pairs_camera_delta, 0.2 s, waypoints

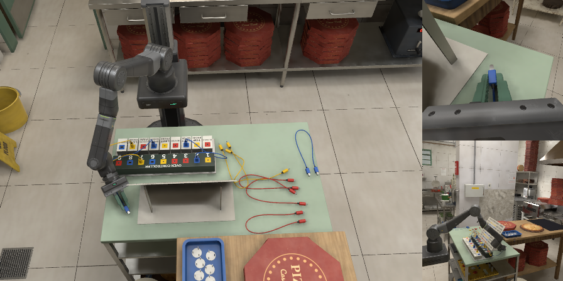R -373 285 1653, 43 90 6, -84 42 -35, 14. Base. Camera 1536, -1 -58 -81

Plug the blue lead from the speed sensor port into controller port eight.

position x=-1 y=-11 z=-17 rotation rx=-3.2 ry=-8.7 rz=-1.1 grip=-14 | base forward=+0 left=+0 turn_left=+0.0
